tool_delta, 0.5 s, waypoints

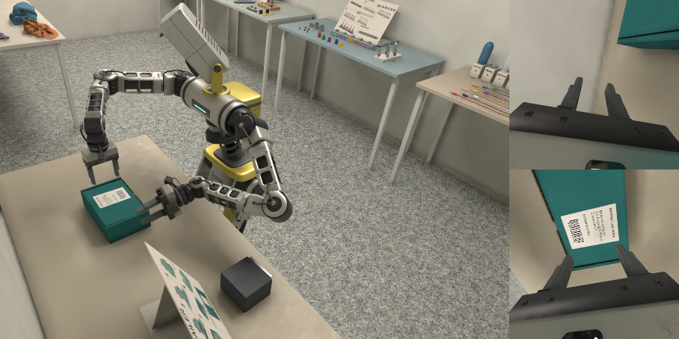R -484 880 1123, 3 100 -4, -77 0 -64, 76. L -306 883 932, -83 23 -50, 22 97 9, 40. Base. Camera 1030, 4 58 81, 100 -7 0

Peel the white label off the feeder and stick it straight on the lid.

R408500445500514500504 L500500500500500500500 B500500500
